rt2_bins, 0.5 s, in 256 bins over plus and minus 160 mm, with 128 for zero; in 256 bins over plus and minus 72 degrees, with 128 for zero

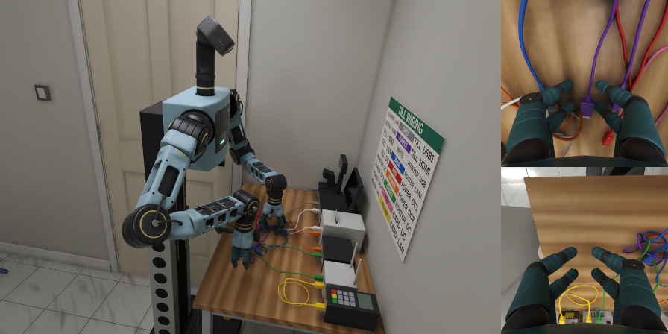R 248 -235 98, 1 0 -100, 0 100 0, 20, tips 19 -18 131, 19 18 131, -19 18 131, -19 -18 131. L 321 81 17, 2 1 -100, -99 10 -2, 30, tips 19 23 131, 19 -23 131, -19 -23 131, -19 23 131. Base. Camera 367 -1021 798, -13 90 -41, 98 17 6

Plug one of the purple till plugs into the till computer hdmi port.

0 128 128 128 128 128 128 210 128 128 128 128 128 128 128 128 128 128 128 128 127 128 128 128 128 126 206 128 125 128 128 132 128 128 133 128 128 124 128 128 128 128
